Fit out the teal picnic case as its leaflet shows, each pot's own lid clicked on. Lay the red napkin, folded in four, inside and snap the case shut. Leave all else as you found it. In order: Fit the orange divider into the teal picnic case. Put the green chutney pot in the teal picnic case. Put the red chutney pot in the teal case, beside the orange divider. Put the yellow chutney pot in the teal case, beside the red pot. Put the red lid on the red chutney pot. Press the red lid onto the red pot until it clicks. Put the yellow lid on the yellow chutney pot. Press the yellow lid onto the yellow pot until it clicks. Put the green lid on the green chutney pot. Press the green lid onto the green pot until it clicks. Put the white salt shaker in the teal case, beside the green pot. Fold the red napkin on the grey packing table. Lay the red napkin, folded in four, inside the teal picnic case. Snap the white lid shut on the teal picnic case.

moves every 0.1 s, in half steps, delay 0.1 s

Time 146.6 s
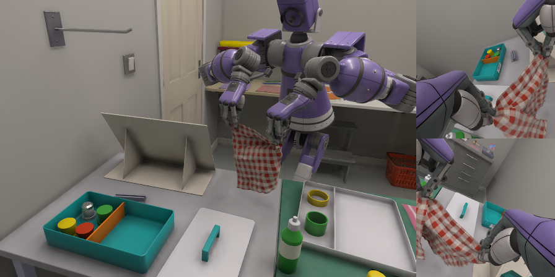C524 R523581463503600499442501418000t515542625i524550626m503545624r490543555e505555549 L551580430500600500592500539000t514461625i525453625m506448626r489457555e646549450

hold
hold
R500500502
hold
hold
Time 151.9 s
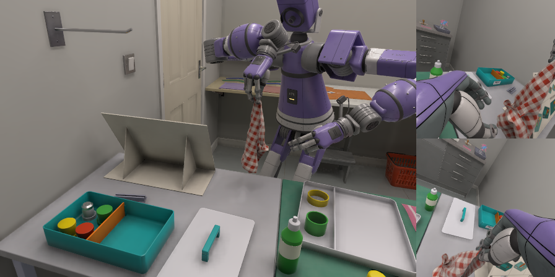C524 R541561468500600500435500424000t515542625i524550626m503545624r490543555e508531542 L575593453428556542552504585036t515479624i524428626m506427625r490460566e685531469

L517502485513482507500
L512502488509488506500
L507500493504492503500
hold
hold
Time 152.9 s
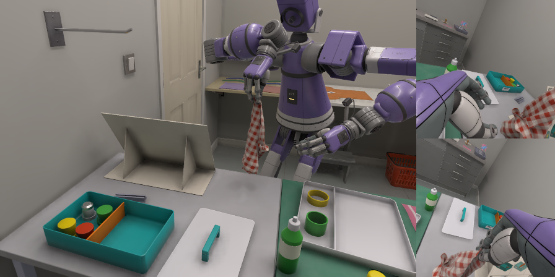C524 R541561468500600500435500424000t515542625i524550626m503545624r490543555e508531542 L578593451422550537543500590036t515479624i524428626m506427625r490460566e686530470

hold
hold
hold
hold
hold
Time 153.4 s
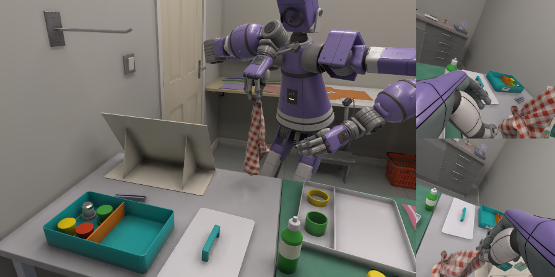C524 R541561468500600500435500424000t515542625i524550626m503545624r490543555e508531542 L578593451422550537543500590036t515479624i524428626m506427625r490460566e686530469

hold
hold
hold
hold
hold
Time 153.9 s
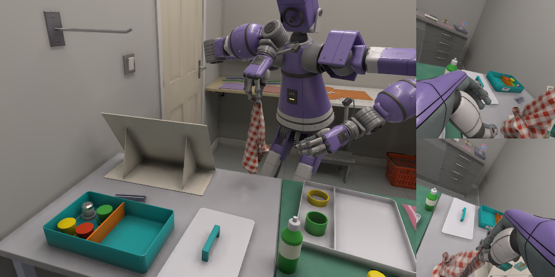C524 R541561468500600500435500424000t515542625i524550626m503545624r490543555e508531542 L578593451422550537543500590036t515479624i524428626m506427625r490460566e686530469

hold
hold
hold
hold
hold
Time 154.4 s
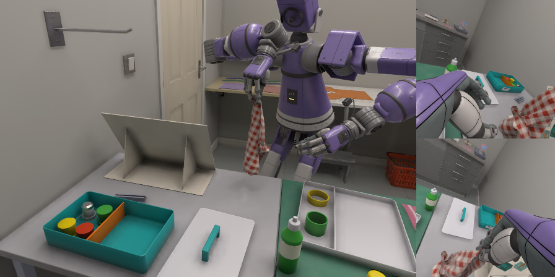C524 R541561468500600500435500424000t515542625i524550626m503545624r490543555e508531542 L578593451422550537543500590036t515479624i524428626m506427625r490460566e686530469

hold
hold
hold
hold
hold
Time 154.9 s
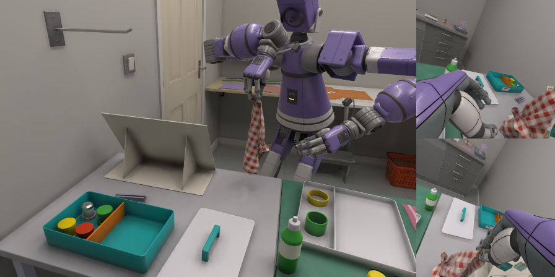C524 R541561468500600500435500424000t515542625i524550626m503545624r490543555e508531542 L578593451422550537543500590036t515479624i524428626m506427625r490460566e686530469

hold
R498446491e508438501
R495394481e520390504
R496362477e535380500
R497396481e532414502
R499542504e490502508
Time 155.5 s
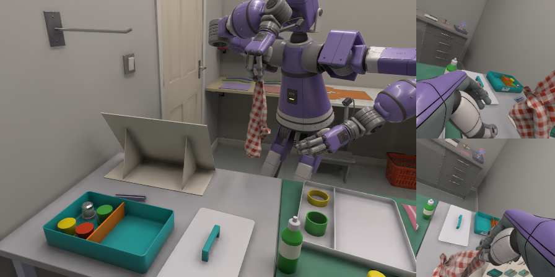C524 R540540464500600500435500424000t515542625i524550626m503545624r490543555e512514542 L578593451422550537543500590036t515479624i524428626m506427625r490460566e686530469

R503674525e457580514
R500578512500500500500e479540504
R495374481e531436496
R502416488e519456497
R511612518e475558505
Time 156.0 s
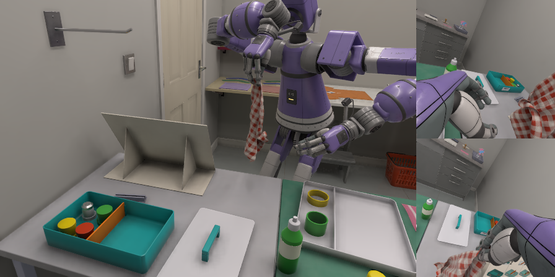C524 R540539464500600499435499424000t515542625i524550626m503545624r490543555e512513543 L578593451422550537543500590036t515479624i524428626m506427625r490460566e686530469

R499606514e473556505
R490406486e523452498
R497354481
R511502504
R504594513
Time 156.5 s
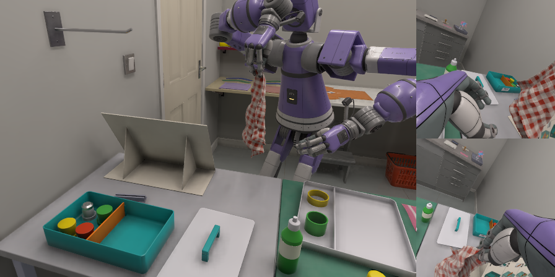C524 R541542465499600500435499424000t515542625i524550626m503545624r490543555e513511543 L579593451422550537543500590036t515479624i524428626m506427625r490460566e686530469

R497568507
hold
hold
hold
hold
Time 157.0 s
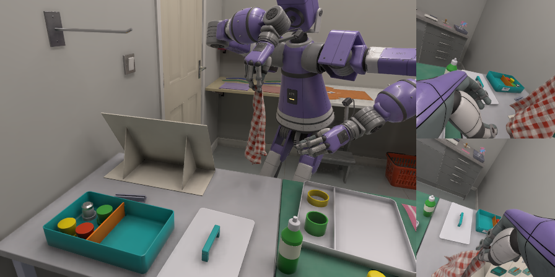C524 R541550466499600500435500424000t515542625i524550626m503545624r490543555e510516543 L578593451422550537543500590036t515479624i524428626m506427625r490460566e686530470

hold
hold
hold
hold
hold
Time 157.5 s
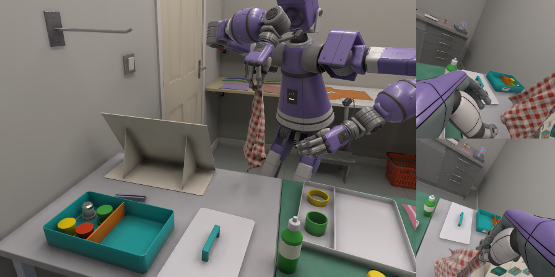C524 R541551466500600500435500424000t515542625i524550626m503545624r490543555e511516543 L578593451422550537543500590036t515479624i524428626m506427625r490460566e686530469

hold
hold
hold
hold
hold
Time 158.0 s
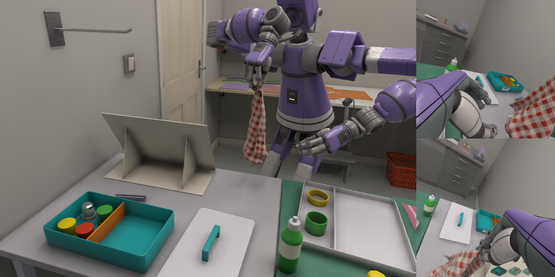C524 R541551466500600500435500424000t515542625i524550626m503545624r490543555e511516543 L578593451422550537543500590036t515479624i524428626m506427625r490460566e686530469

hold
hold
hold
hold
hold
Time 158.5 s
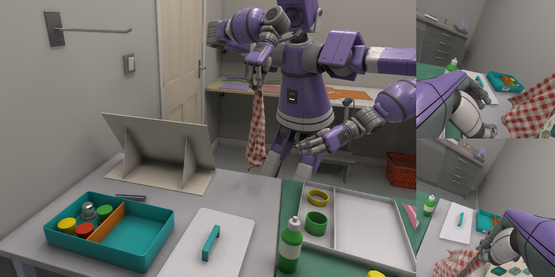C524 R541551466500600500435500424000t515542625i524550626m503545624r490543555e511516543 L578593451422550537543500590036t515479624i524428626m506427625r490460566e686530469

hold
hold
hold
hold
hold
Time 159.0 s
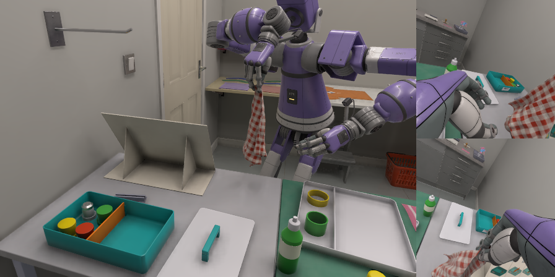C524 R541551466500600500435500424000t515542625i524550626m503545624r490543555e511516543 L578593451422550537543500590036t515479624i524428626m506427625r490460566e686530469

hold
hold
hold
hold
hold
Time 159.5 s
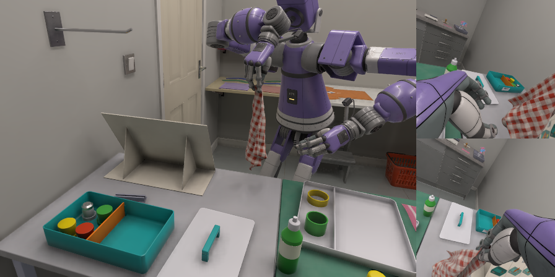C524 R541551466500600500435500424000t515542625i524550626m503545624r490543555e511516543 L578593451422550537543500590036t515479624i524428626m506427625r490460566e686530469

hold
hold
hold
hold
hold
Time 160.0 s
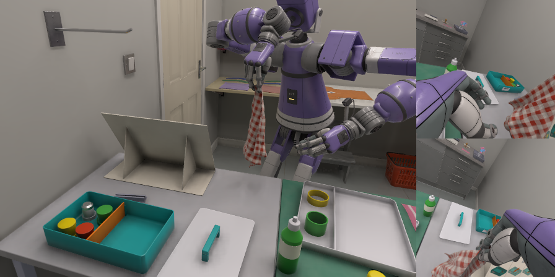C524 R541551466500600500435500424000t515542625i524550626m503545624r490543555e511516543 L578593451422550537543500590036t515479624i524428626m506427625r490460566e686530469

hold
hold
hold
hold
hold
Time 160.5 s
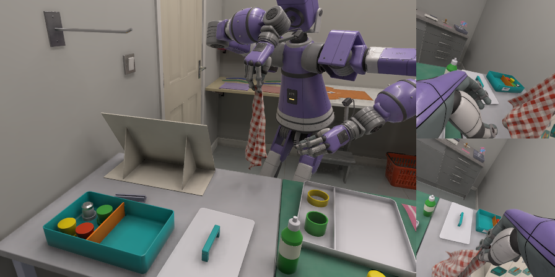C524 R541551466500600500435500424000t515542625i524550626m503545624r490543555e511516543 L578593451422550537543500590036t515479624i524428626m506427625r490460566e686530469

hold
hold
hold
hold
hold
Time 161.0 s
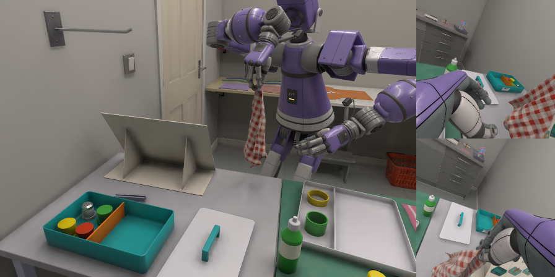C524 R541551466500600500435500424000t515542625i524550626m503545624r490543555e511516543 L578593451422550537543500590036t515479624i524428626m506427625r490460566e686530469

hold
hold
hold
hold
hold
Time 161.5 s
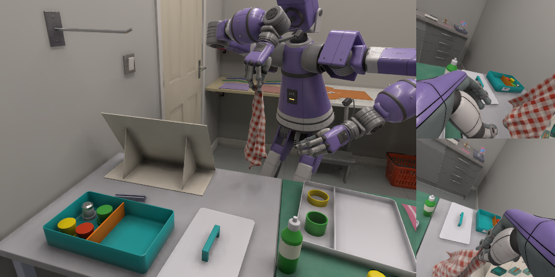C524 R541551466500600500435500424000t515542625i524550626m503545624r490543555e511516543 L578593451422550537543500590036t515479624i524428626m506427625r490460566e686530469

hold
Le493490495
hold
Le487484491
Le487484491
Le487482491
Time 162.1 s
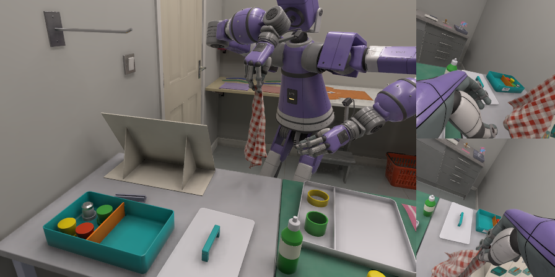C524 R541551466500600500435500424000t515542625i524550626m503545624r490543555e511516543 L578594451422550537543500590036t515479624i524428626m506427625r490460566e684527468

Le485482491
L500500500e480476488
Le478474488
Le476474487
Le472472487
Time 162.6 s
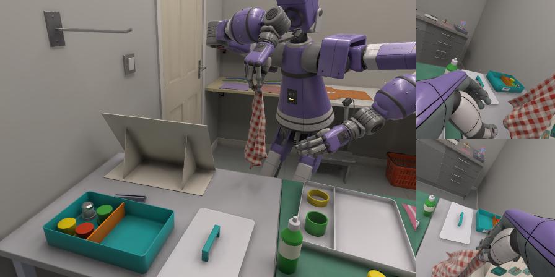C524 R541551466500600500435500424000t515542625i524550626m503545624r490543555e511516543 L578594451422550537543500590036t515479624i524428626m506427625r490460566e680522466

Le463464483
L494502499500504500500t500499500i500501500m500501500e466476483
L481498494500512502500e488506490
L467500490499520506500e500538490
R500500500 L459500482499526506500e493546484
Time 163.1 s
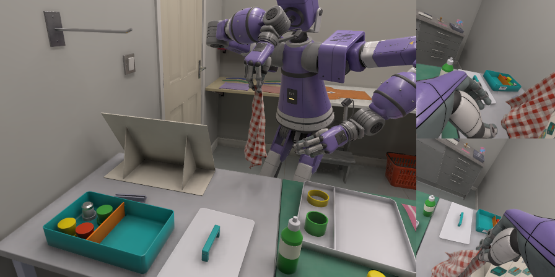C524 R541551466500600500435500424000t515542625i524550626m503545624r490543555e511516543 L575593450423549541548501588035t515478624i524428626m506428625r490460566e673517462

L452500475497530506500
L444498471497534506500
L437500478499538508500
L436500482499538508500
L439500480499536508500
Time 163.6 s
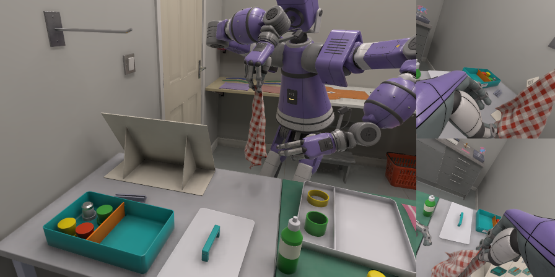C524 R541551466500600500435500424000t515542625i524550626m503545624r490543555e511516543 L562593445436546562572506569035t515478624i524429626m506428625r490460566e656519453

L439498478499536508500
L439502486499534508500t500499500i500502500m500501500
L437508498499532508500t501494499i499504499m500503499r500500499
L444516514499524506500t500499500i500501500m500501500r499500500
L460520531t500494499i500504499m500503499r500500499e469524500
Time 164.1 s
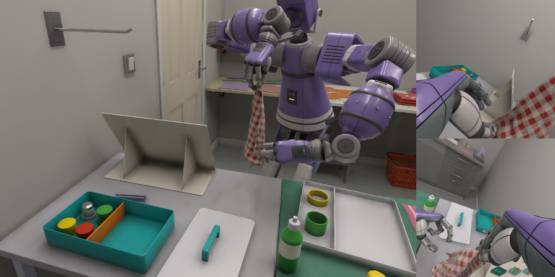C524 R541551466500600500435500424000t515542625i524550626m503545624r490543555e510516543 L547594443456543578589512544029t515475624i524431625m506430625r490460566e628524449

L473522538t500501500i500499500m500501500r500500501e496518499
L481520535498500500500t500497500i500502500r501500500e502512498
L487516526498500500500t500502501i500498501r500500501
L493508513
L497498504i500499500
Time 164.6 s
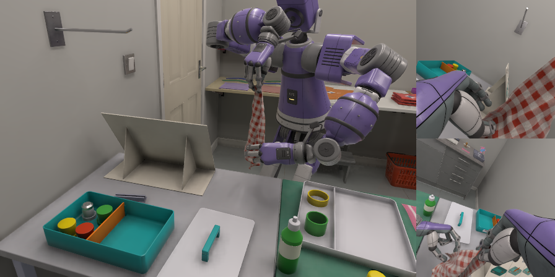C524 R541551466500600500435500424000t515542625i524550626m503545624r490543555e510516543 L541599451458544580590513541028t515474624i524431626m506431625r490460566e623529448

Lt500501500
Lt500495500i500506500m500504501
Li500505500
Lt500495500i500506500m500505500
Lt500496500i500506500m500506500
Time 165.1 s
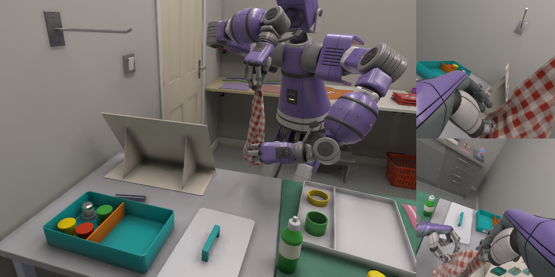C524 R541551466500600500435500424000t515542625i524550626m503545624r490543555e510516543 L540599451458544579590513541019t515470624i524436626m506435626r490460566e623529448

Lt500496500i500506500m500506500
Lt500496500i500506500m500505500
Lt500495500i500506500m500506500
Lt500495500i500506500m500506500
Lt500495500i500506500m500506500
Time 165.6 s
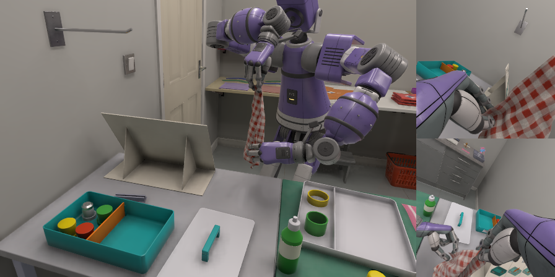C524 R541551466500600500435500424000t515542625i524550626m503545624r490543555e510516543 L540599451458544579590513541004t515464625i524445626m506444626r490460566e623529448

Lt500495500i500507499m500506500
Lt500495500i500506499m500506500
Lt500494500m500506500
Lt500492499
Lt500493498i498503499m500504498r500500499
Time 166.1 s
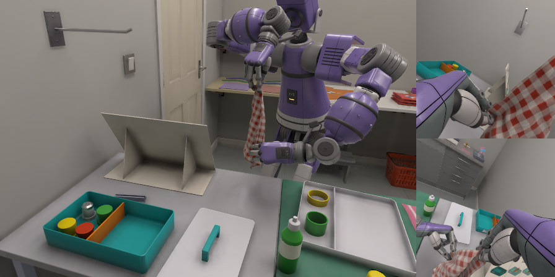C524 R541551466500600500435500424000t515542625i524550626m503545624r490543555e510516543 L540599451458544579590513541000t515461626i525450625m506450627r490460566e623529448

Lt501486495i497507498m499508495r500500498
Lt502480492i496510496m499511493r500500497
Lt502478492i497510496r500500497
Lr500500497
Lr500500497
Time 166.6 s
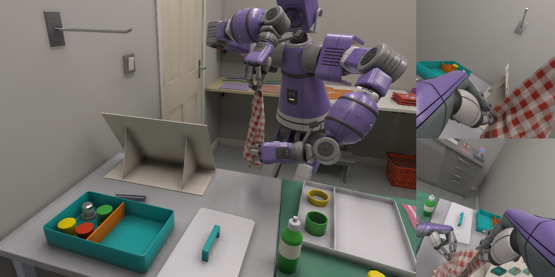C524 R541551466500600500435500424000t515542625i524550626m503545624r490543555e510516543 L540599451458544579590513541000t515461626i524452625m509451626r490460563e623529448

Lm497511494r500500497
Lr500500497
Lr500499497
Lr500499497
hold
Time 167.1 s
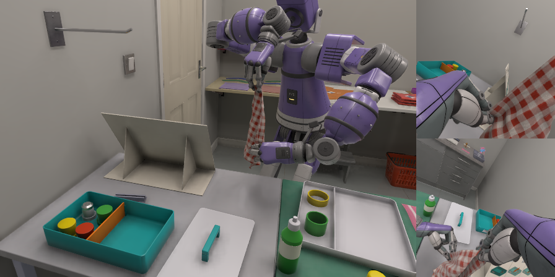C524 R541551466500600500435500424000t515542625i524550626m503545624r490543555e510516543 L540599451458544579590513541000t515460626i525452625m509450627r490459558e623529448

Lr500499498
hold
Lr500498499
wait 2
R498504500500498500500 L501496496496500499500
R494510501498496502500 L503492493488500498500
R488518500497494506500 L507486487478500496500
R485524501497492507500 L509482483472500495500
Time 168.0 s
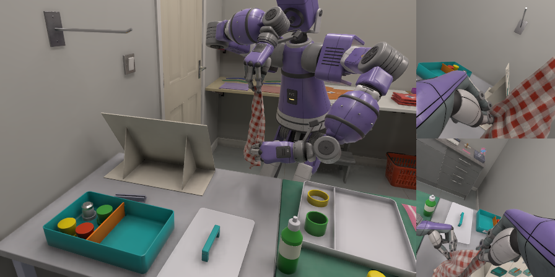C524 R540552466499600499436498423000t515542625i524550626m503545624r490543555e509517544 L541598450458548577590514540000t515460626i525452625m508450627r490457556e625526449

R484528501497492507500 L512480482466500496500
R482530501494490509500 L512478480464500495500
R482530501494490509500e482510519 L510478480465500493500
R482530501494490509500 L510478481465500493500
R482530501494490509500 L510478481463500493500
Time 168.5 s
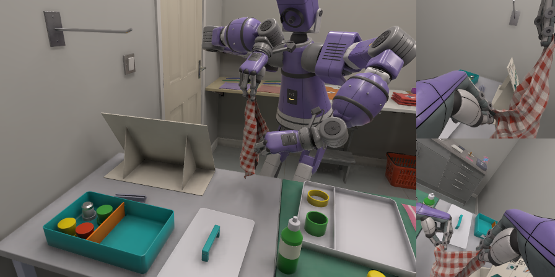C524 R535559466491599495443491418000t515542625i524550626m503545624r490543555e505521548 L544593444461571559591521535000t515460625i525452625m508451626r490457556e631515451

R482532501496490509500 L512480480463498493500
R482530501496490509500 L512478480463498493500
R482530501495490507500 L512480482464500495500
R482530501495490507500 L510480481464500495500
R482530501494490509500 L510482481465500493500
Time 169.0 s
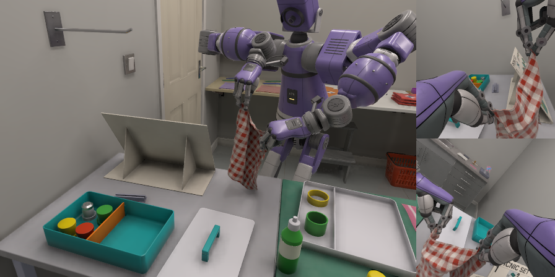C524 R530567465484598489452483414000t515542625i524550626m503545624r490543555e501526552 L547589438464588532592527528000t515460625i525452625m508451626r490457556e638507454

R482530501494490509500 L510480481463500493500
R482532501494490509500 L512480482463500493500t502479492
R482532501496490509500 L510482481465500493500
R482530501496490509500 L510482481465500493500
R482528501495490507500e489512516 L509484483467498494500
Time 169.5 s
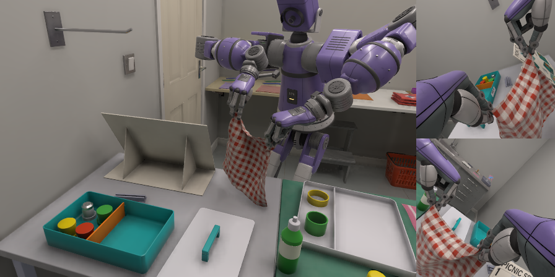C524 R525574465478596484461476411000t515542625i524550626m503545624r490543555e499530555 L549584433469595504594529520000t515459625i525452625m508451626r490457556e643503456

R484528501495492507500 L509484483468498496500
R487520502497494506500 L509488487474500495500
R492514500497494504500 L506490491482500497500
R494508499 L501496494488500498500
hold
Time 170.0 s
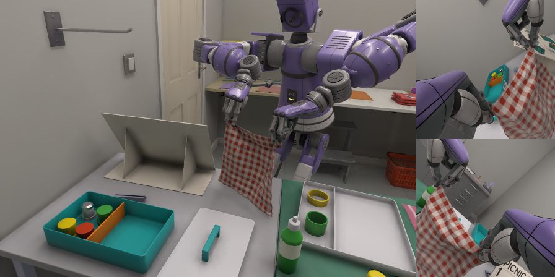C524 R522580465474594479469471410000t515542625i524550626m503545624r490543555e496533558 L552581428474594480595529513000t515459625i525452625m508451626r490457556e648504457

L500500500
hold
hold
hold
hold
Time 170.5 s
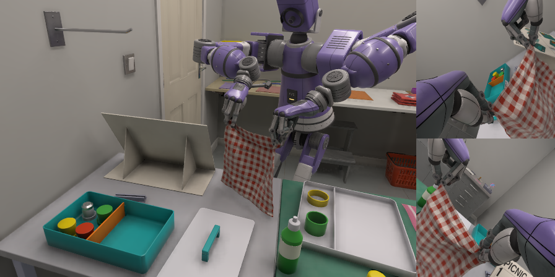C524 R521581465474594478469470410000t515542625i524550626m503545624r490543555e496534559 L552581428474594478595529513000t515459625i525452625m508451626r490457556e649504457

hold
hold
hold
hold
hold
